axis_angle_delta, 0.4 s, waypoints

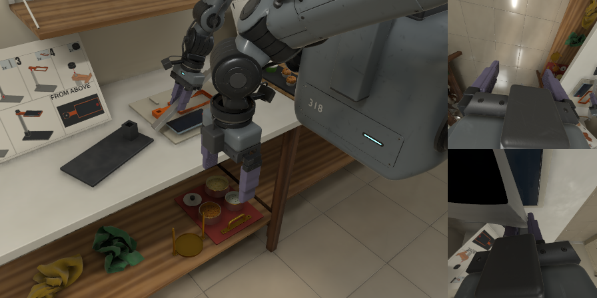R 92 -583 107, 32 -9 -94, -13 98 -14, 24. L 315 -58 304, 0 0 -100, 0 -100 0, 94. Base. Camera 653 338 771, -50 -61 -62, -79 61 5

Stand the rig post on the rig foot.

right position: 5.1 2.7 3.6; rotation: -0.20 0.97 0.15 23.4; gripper: 0.0
left position: 0.0 0.0 0.0; rotation: -0.83 0.55 0.09 0.1
base: 0.0 0.0 0.0
